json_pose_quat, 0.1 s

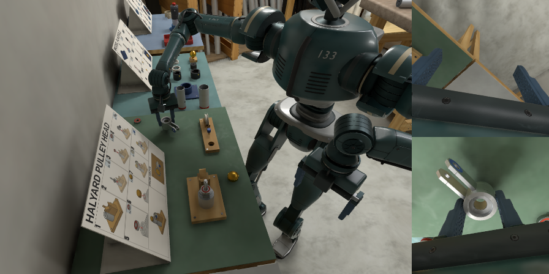R 366 -412 48, -1 0 -100, 93 -38 -1, 46. L 350 248 214, -1 -1 -100, 0 100 -1, 110. Base. Camera 773 333 746, -46 -55 -69, -75 66 -2
{"right": {"position": [0.366, -0.412, 0.048], "rotation": [0.002, -0.830, -0.558, 0.004], "gripper": 0.046}, "left": {"position": [0.350, 0.248, 0.214], "rotation": [0.004, -0.001, -1.000, 0.003], "gripper": 0.110}, "base": [0.000, 0.000, 0.000]}

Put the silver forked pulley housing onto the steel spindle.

{"right": {"position": [0.374, -0.387, 0.082], "rotation": [0.002, -0.786, -0.618, 0.004], "gripper": 0.036}}
